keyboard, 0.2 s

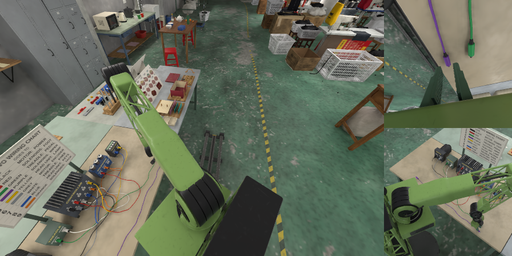R -229 1025 595, 10 94 33, -96 0 27, 24. Base. Camera 1062, 0 75 66, 100 0 0

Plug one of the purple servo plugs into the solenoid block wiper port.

> d1 f16 w2 k1 e1
